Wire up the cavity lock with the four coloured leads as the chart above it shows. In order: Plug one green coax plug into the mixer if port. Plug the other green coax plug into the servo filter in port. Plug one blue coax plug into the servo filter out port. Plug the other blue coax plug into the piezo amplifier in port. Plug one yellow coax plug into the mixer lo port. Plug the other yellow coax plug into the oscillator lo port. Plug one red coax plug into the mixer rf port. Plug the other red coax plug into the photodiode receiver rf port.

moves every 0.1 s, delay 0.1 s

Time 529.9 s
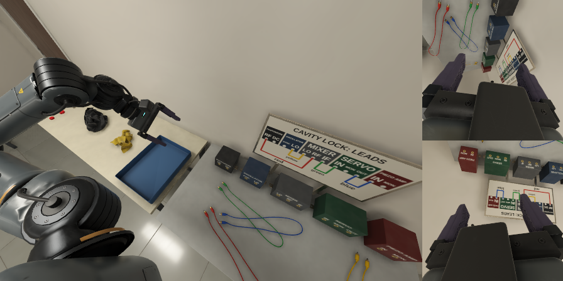C552 R618590194533578553406520528094e557555097 L460600336561579508544458579094e356568293 E555552

B540488562
B537489557
B534489553
B530490547
B526491541
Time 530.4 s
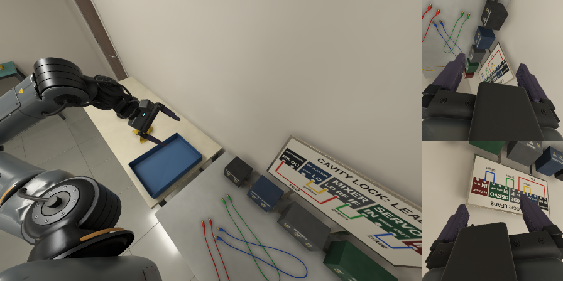C552 R618590194533578553406520528094e557555097 L460600336561579508544458579094e356568293 E555552

B523493536
B519494530
B515495523
B510496516
B506497510
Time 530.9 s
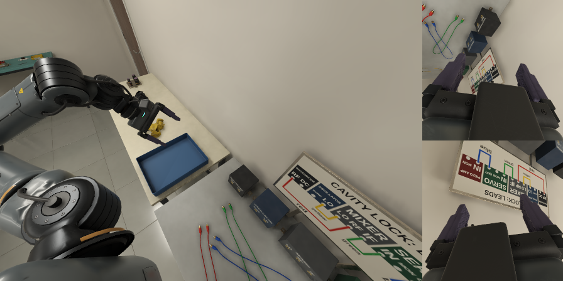C552 R618590194533578553406520528094e557555097 L460600336561579508544458579094e356568293 E555552

hold
hold
hold
hold
hold
